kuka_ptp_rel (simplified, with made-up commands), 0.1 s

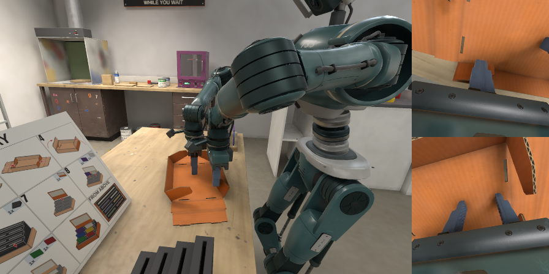R joints 76 7 -104 78 -100 73 -116, 445 18 15, 0 0 -100, 17 -99 0, 54. L joints 88 38 -118 116 -105 65 92, 362 142 35, 0 0 -100, 18 -98 0, 0. Torso joints 459. Base. Camera 372 702 399, 4 -93 -36, -100 -5 2

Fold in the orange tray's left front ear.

R: GRIP(54.1)
L: PTP_REL {A1 1.84, A2 2.22, A3 0.76, A4 0.32, A5 2.22, A6 1.18, A7 -2.79}
